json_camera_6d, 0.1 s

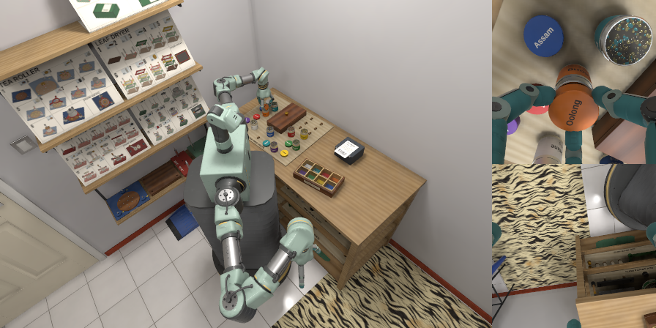R 198 360 1037, 14 63 76, 5 -77 63, 142, tips 0 -82 147, 71 41 147, -71 41 147. L 129 -391 1898, 14 64 76, 96 -26 5, 42, tips 0 28 146, 24 -14 146, -26 -15 146. Base. Camera 1306, -14 -63 -76
{"right": {"position": [0.198, 0.360, 1.037], "rotation": [-0.989, 0.053, 0.136, 0.045, -0.773, 0.633], "gripper": 0.142, "thumb": [0.000, -0.082, 0.147], "index": [0.071, 0.041, 0.147], "middle": [-0.071, 0.041, 0.147]}, "left": {"position": [0.129, -0.391, 1.898], "rotation": [-0.233, -0.725, 0.649, 0.963, -0.265, 0.049], "gripper": 0.042, "thumb": [0.000, 0.028, 0.146], "index": [0.024, -0.014, 0.146], "middle": [-0.026, -0.015, 0.146]}, "base": [0.000, 0.000, 0.000]}

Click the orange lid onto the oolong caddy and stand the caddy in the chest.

{"right": {"position": [0.198, 0.360, 1.037], "rotation": [-0.989, 0.053, 0.136, 0.045, -0.773, 0.633], "gripper": 0.142, "thumb": [0.000, -0.082, 0.147], "index": [0.071, 0.041, 0.147], "middle": [-0.071, 0.041, 0.147]}, "left": {"position": [0.131, -0.382, 1.908], "rotation": [-0.226, -0.727, 0.648, 0.964, -0.261, 0.044], "gripper": 0.027, "thumb": [0.000, 0.002, 0.133], "index": [-0.008, 0.004, 0.127], "middle": [0.007, 0.006, 0.126]}, "base": [0.000, 0.000, 0.000]}
